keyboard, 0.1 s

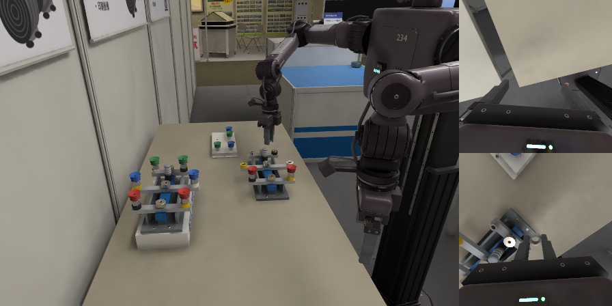R 152 515 1178, 1 100 0, 57 -1 82, 24. L 255 419 483, 0 100 0, 30 0 95, 110. Base. Camera 609, -1 44 90, 100 2 0

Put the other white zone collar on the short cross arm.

R> a17 r10 s14 x23
